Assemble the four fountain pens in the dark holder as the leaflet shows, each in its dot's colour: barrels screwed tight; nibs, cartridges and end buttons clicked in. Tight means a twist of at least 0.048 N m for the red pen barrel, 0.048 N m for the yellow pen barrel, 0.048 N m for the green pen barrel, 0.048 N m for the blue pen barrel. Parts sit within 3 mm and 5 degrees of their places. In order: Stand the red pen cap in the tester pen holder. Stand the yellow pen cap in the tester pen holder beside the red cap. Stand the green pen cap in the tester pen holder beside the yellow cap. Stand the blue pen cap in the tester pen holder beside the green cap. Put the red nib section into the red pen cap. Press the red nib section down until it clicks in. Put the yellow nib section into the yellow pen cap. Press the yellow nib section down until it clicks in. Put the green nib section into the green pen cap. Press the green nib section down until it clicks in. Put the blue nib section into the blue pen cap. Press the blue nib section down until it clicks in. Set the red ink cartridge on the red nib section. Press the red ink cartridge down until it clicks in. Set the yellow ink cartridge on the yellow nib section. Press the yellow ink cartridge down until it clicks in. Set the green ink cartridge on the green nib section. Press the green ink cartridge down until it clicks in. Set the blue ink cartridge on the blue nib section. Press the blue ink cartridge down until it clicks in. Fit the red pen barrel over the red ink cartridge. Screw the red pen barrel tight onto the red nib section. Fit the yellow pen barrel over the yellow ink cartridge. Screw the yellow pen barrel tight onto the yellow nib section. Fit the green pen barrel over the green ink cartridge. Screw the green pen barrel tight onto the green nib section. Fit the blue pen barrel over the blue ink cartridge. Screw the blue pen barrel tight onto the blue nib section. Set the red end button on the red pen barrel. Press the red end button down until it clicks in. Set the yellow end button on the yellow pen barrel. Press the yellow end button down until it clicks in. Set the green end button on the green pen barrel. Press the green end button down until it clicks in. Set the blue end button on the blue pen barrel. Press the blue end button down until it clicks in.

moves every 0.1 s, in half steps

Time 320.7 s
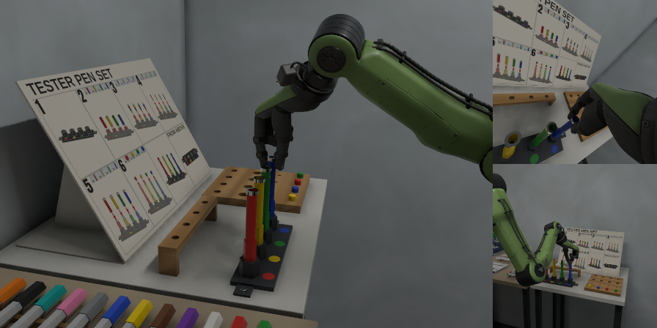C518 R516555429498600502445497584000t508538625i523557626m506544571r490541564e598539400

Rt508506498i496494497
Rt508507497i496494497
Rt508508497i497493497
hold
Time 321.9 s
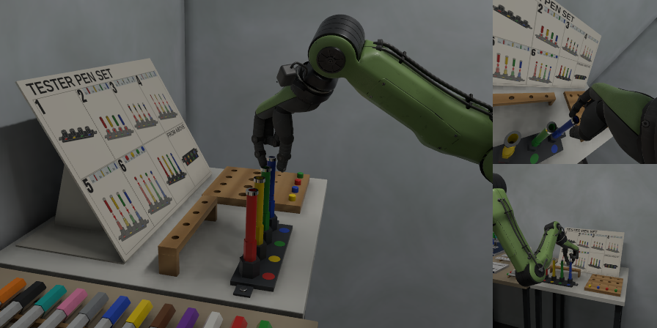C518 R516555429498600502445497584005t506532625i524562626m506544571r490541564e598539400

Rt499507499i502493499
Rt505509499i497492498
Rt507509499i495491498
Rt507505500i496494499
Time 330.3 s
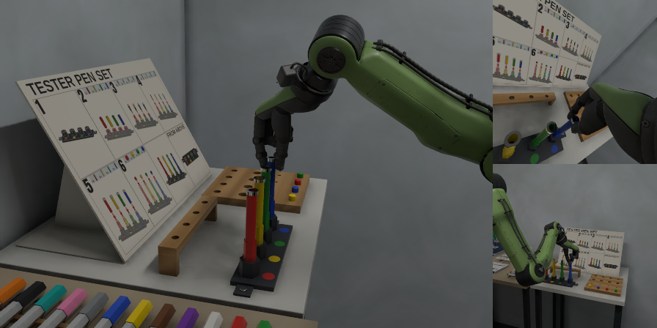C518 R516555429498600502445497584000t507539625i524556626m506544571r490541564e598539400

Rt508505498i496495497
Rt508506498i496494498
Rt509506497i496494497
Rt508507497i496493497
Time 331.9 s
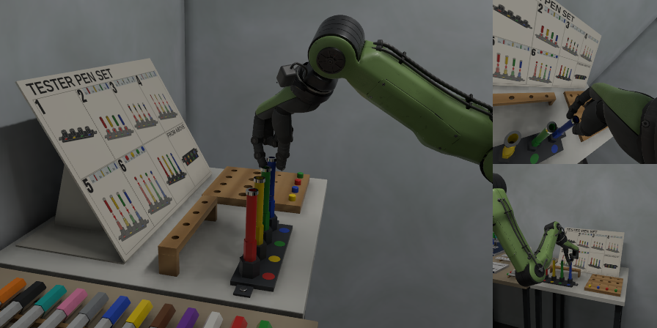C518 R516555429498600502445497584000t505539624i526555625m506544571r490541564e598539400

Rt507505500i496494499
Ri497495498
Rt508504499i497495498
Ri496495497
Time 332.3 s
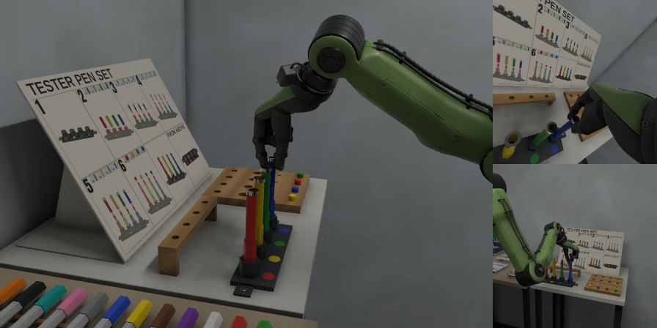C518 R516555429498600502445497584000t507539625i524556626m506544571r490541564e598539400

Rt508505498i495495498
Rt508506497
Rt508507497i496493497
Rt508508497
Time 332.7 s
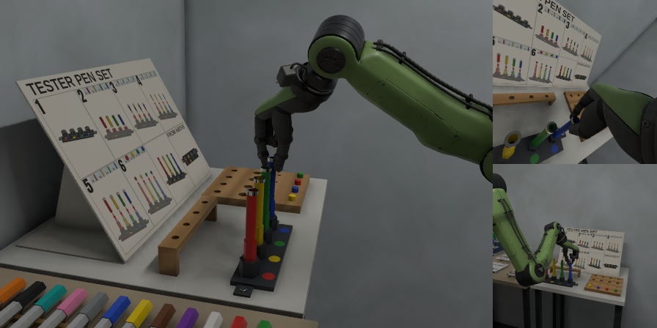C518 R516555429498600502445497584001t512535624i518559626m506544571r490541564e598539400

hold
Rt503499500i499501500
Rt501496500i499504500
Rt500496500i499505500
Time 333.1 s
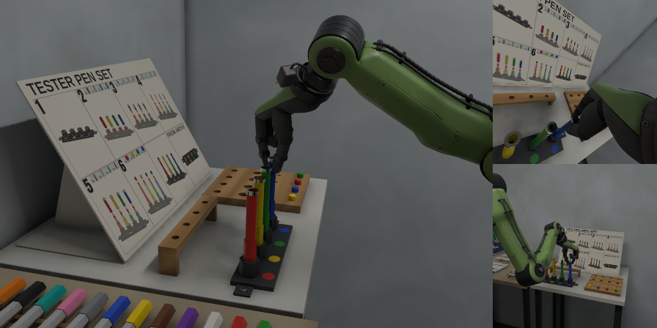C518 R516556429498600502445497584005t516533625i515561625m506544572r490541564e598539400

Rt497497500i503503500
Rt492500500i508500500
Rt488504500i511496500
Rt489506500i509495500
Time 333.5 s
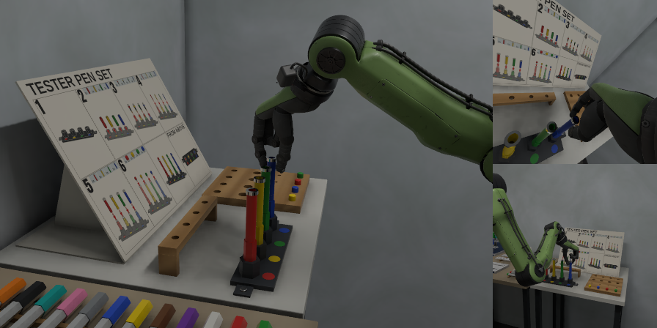C518 R516555429498600502445497584007t508531625i523562625m506544571r490541564e598539400

Rt496507500i504494500
Rt503508499i498493499
Rt507509499i495491498
Rt508506499
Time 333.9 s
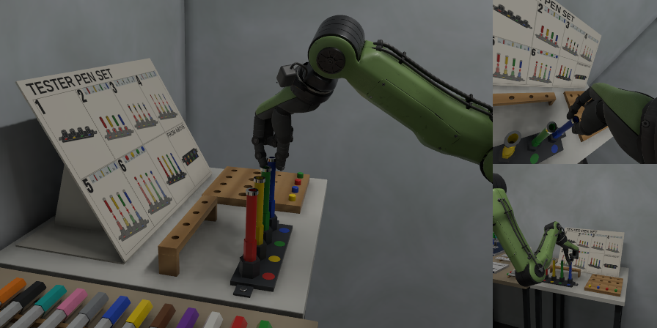C518 R516555429498600502445497584000t506539624i525555625m506544571r490541564e598539400

Ri497495498
Ri497495498
Rt507505499i497495498
Rt508505498i496495497
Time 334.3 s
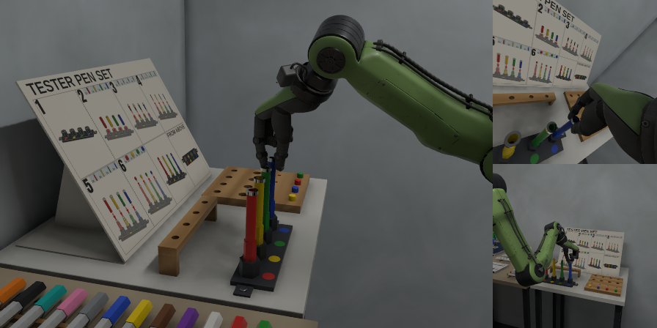C518 R516555429498600502445497584000t507538625i523557626m506544571r490541564e598539400

Rt509506498i496494497
Ri496494497
Rt508508498i497493498
Rt507508497
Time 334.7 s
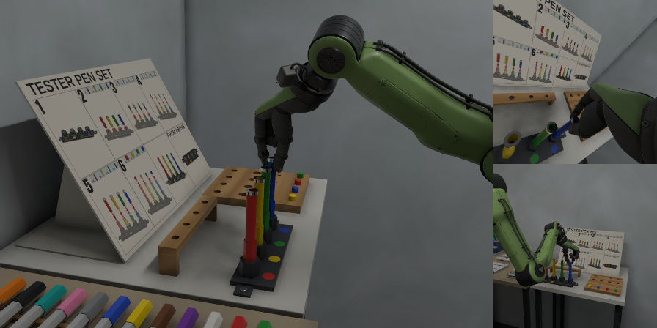C518 R516556429498600502445497584001t512535625i517559625m506544571r490541564e598539400

Rt504500499i498500500
Rt502497500i499502500
Rt501495500i499504500
Rt499497500i501503500
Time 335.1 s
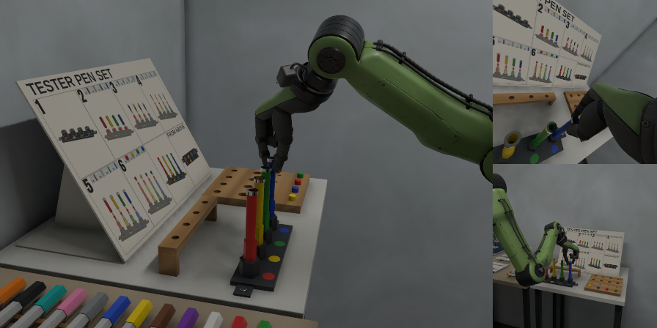C518 R516556429498600502445497584005t516532625i516562626m506544572r490541564e598539400

Rt494499500i506502500
Rt489503500i510498500
Rt488505500i510495500
Rt493506499i506494499
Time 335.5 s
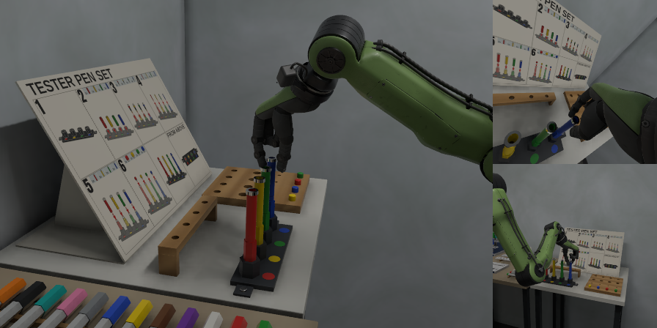C518 R516555429498600502445497584005t506533625i525561626m506544571r490541564e598539400

Rt500507499i500493498
Rt506509499i496492498
Rt507509499i495491498
Rt507505500i497495499
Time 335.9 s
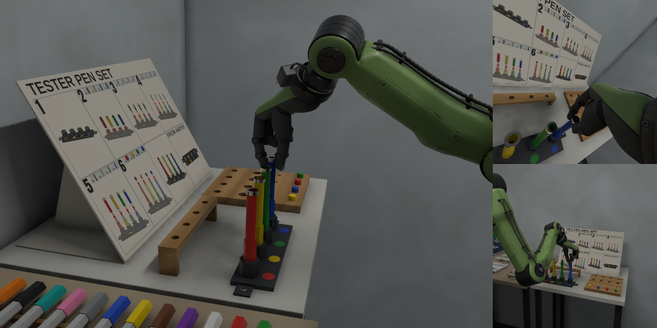C518 R516555429498600502445497584000t506540624i525555625m506544571r490541564e598539400

Rt507504499i497495498
Rt508504499
Ri497495498
Rt508506498i496495498
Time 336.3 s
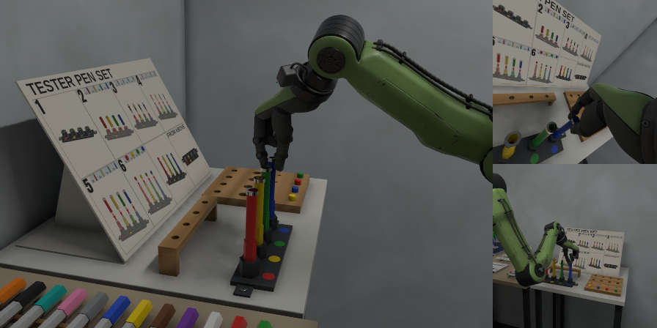C518 R516555429498600502445497584000t509537625i523557625m506544571r490541564e598539400

Rt508507498i495494498
Rt508507497
Rt507508497
Rt506509497i499492497
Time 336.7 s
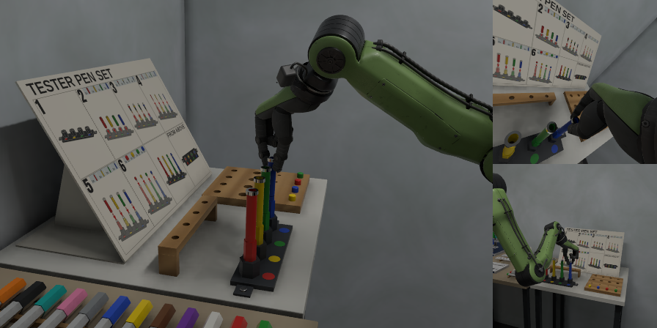C518 R516555429498600502445497583002t514535625i517559626m506544571r490541564e598539400

Rt502499500i499502500
Rt501496500i499505500
Rt500496500
Rt496497500i503503500
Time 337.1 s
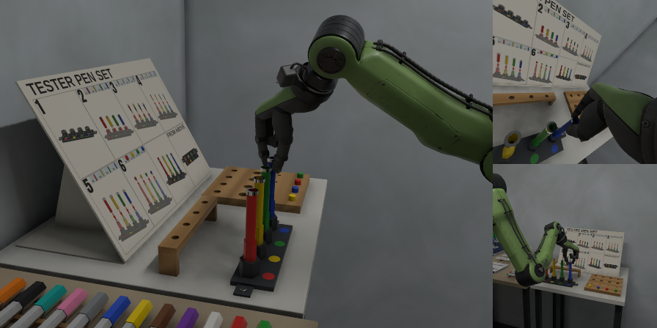C518 R516555429498600502445497584007t516532625i516563626m506544572r490541564e598539400

Rt490501500i508499500
Rt488504500i511496500
Rt491507499i509494499
Rt497507500i503493499
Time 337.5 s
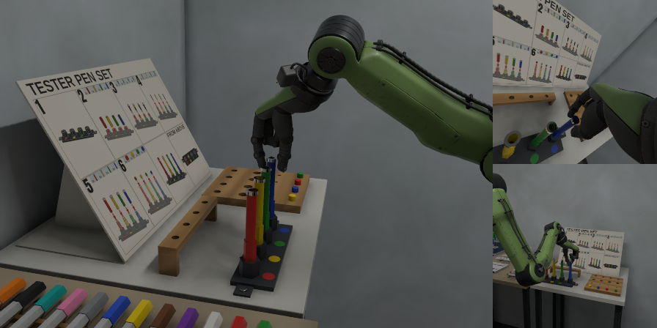C518 R516555429498600502445497584003t504534625i527560626m506544571r490541564e598539400

Rt503508499i497492498
Rt507509499i495491498
Rt508505500i496495499
Rt507504500
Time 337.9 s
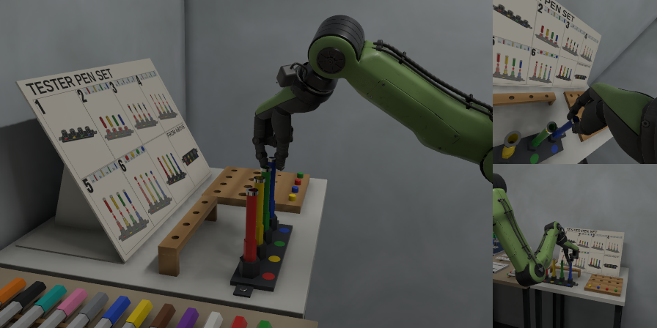C518 R516555429498600502445497584000t506539625i524555625m506544571r490541564e598539400

Rt508504499i497495498
Ri497495497
Rt508505498i496495497
Rt508506498i496494498
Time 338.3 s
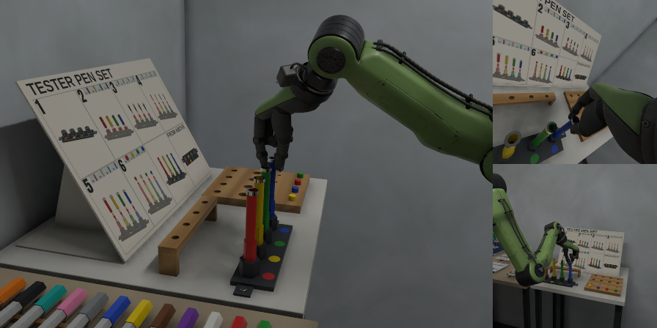C518 R516555429498600502445497584000t509537625i522557625m506544571r490541564e598539400

Rt508507498i496494498
Rt508508497
hold
Rt503500500i498501500
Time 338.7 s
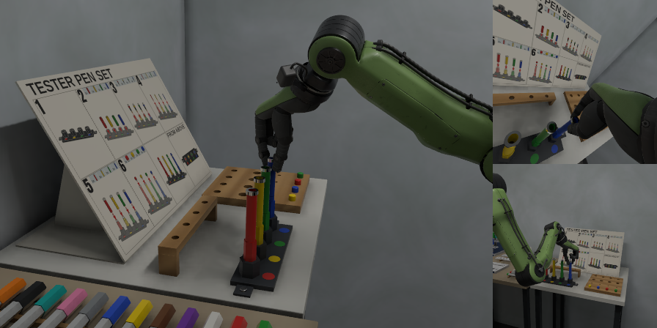C518 R516555429498600502445497584002t515535625i517559626m506544571r490541564e598539400

Rt502497500i498503500
Rt502496500i499504500
Rt498497499i501503499
Rt492499500i506501500
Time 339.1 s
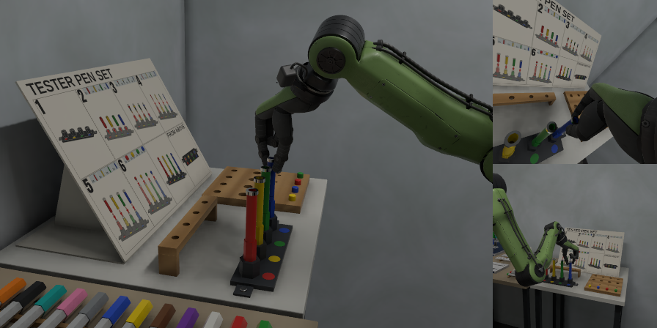C518 R516555429498600502445497584007t516531625i516563625m506544572r490541564e598539400

Rt488503500i510498500
Rt489506500i511495500
Rt495507499i506494499
Rt502508499i500493499
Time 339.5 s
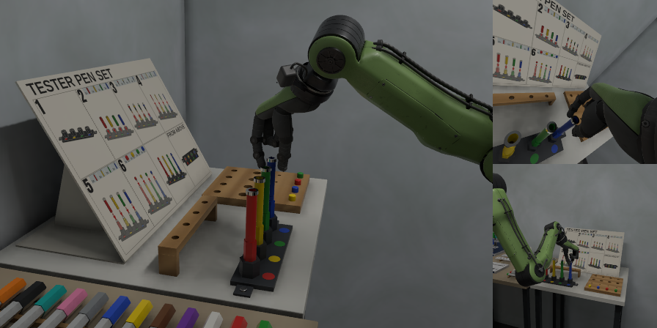C518 R516555429498600502445497584000t503536625i528559625m506544571r490541564e598539400

Rt506509499i495491498
Rt507508499i495491498
Rt507504500i496495499
Ri497495498
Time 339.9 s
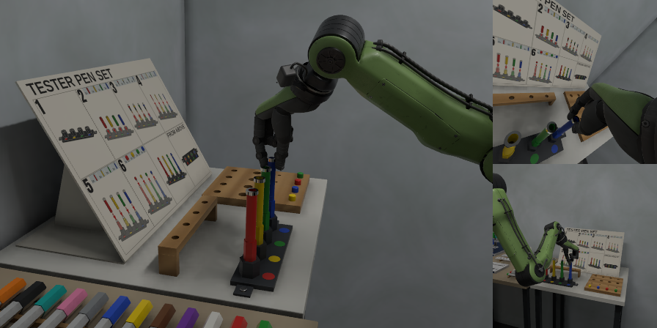C518 R516555429498600502445497584000t506539624i524556626m506544571r490541564e598539400

Rt508504499i497495498
Rt508505498i496495497
R500502500t509505498
Ri496494497
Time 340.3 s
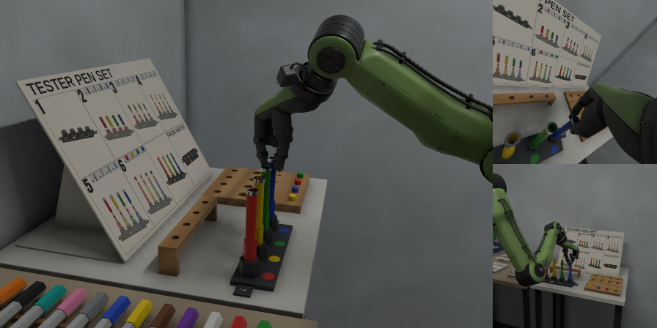C518 R516556429498600502445497583000t510536625i520558625m506544571r490541564e598539400

Rt508507498i497493498
hold
Rt506509497
Rt503498500i499502500
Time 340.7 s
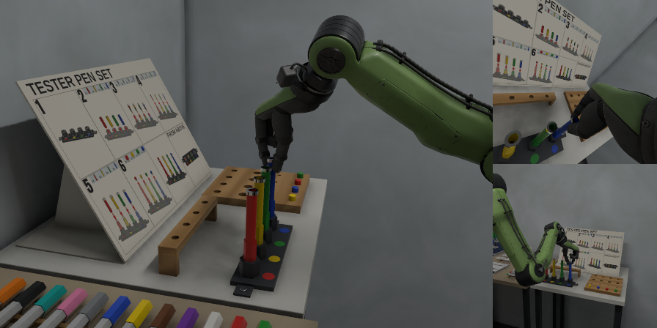C518 R516556429498600502445497583002t515535625i516560626m506544571r490541564e598539400

Rt502495500i499505500
Rt500496500
Rt494498500i504502500
Rt489502500i509498500
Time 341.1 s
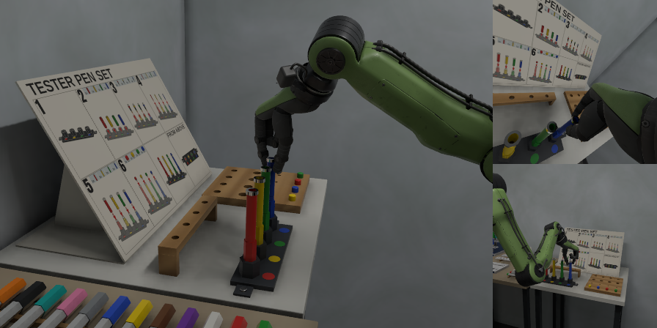C518 R516556429498600502445497584008t515531625i517564626m506544571r490541564e598539400

Rt488505500i511495500
Rt492506499i507494499
Rt499507499i502493499
Rt505508499i497492498
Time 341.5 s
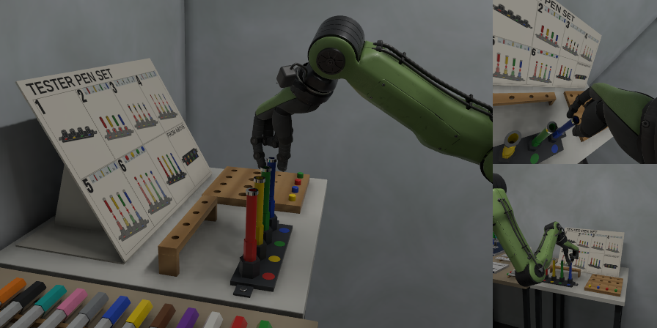C518 R516556429498600502445497584000t503537624i527557625m506544571r490541564e598539400

Rt507509499i495491498
Rt507505500i496495499
hold
Rt508504499i497495498
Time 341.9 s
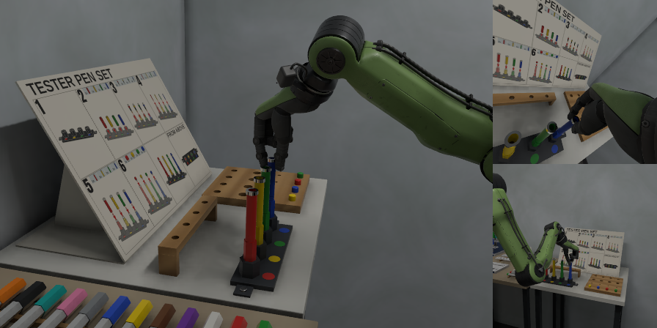C518 R516556429498600502445497583000t506539625i524556626m506544571r490541564e598539400

Rt508505498i497495497
Rt508505498i496495497
Rt508506498i496494497
Rt508507498i496493498
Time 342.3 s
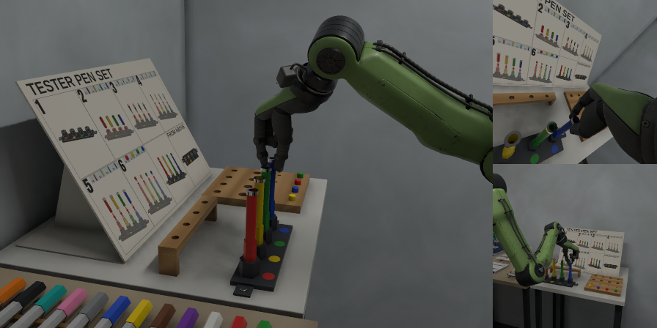C518 R516556429498600502445497583000t510536625i520558625m506544571r490541564e598539400

Rt508508498
Rt507509497
Rt503499500i499501500
Rt502496499i499504499
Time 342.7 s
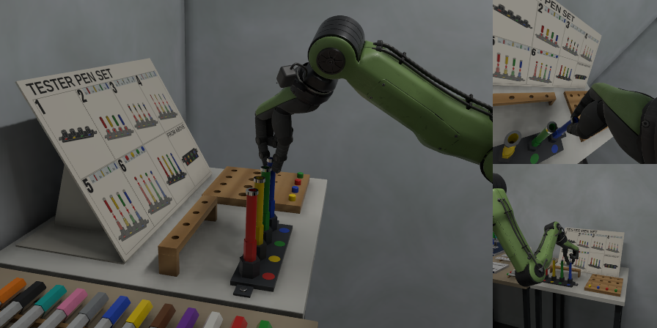C518 R516556429498600502445497583003t516534625i516560626m506544571r490541564e598539400

Rt501496499i499504499
Rt497497500i502503500
Rt491500500i507500500
Rt488504500i511497500
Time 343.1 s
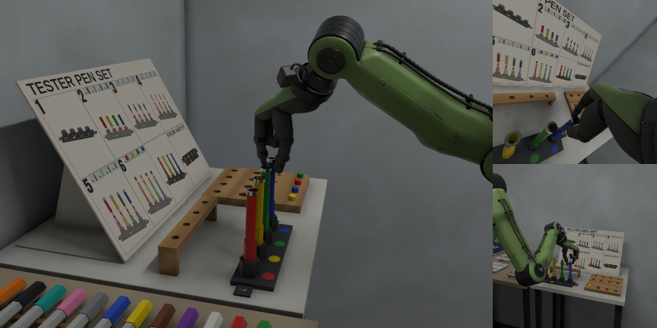C518 R516556429498600502445497584008t513531625i519563626m506544571r490541564e598539400

Rt489506500i510495500
Rt496507500i504494500
Rt503508500i498492499
Rt507509499i495490498
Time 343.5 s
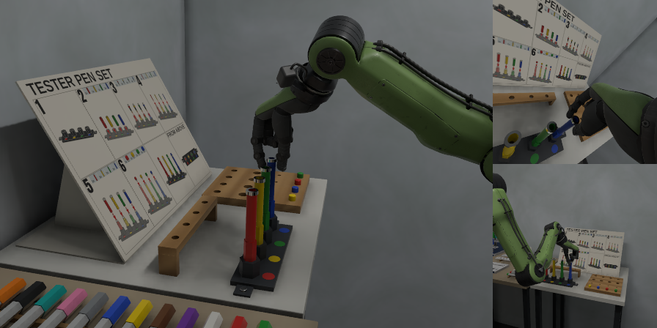C518 R516556429498600502445497584000t504538625i527556625m506544571r490541564e598539400

Rt508506499i496493498
Rt507504499i497495498
Rt507504499i497495498
Rt507505499i496495498
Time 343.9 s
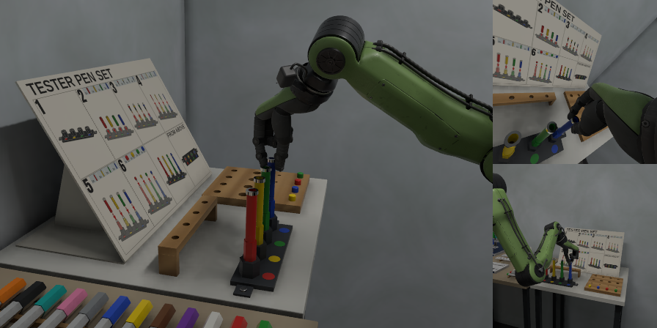C518 R516556429498600502445497584000t507538625i524556626m506544571r490541564e598539400

Rt508505498
Rt509506498i496495497
Ri496494497
Rt508508497i496493497
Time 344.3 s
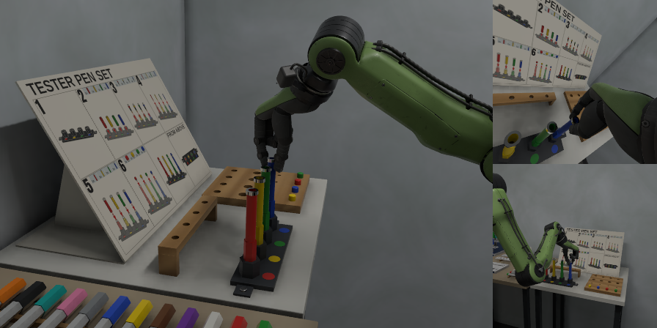C518 R516556429498600502445497583001t511536625i519558625m506544571r490541564e598539400

hold
Rt505500500i498501500
Rt505497500i499504500
Rt504496500i499505500
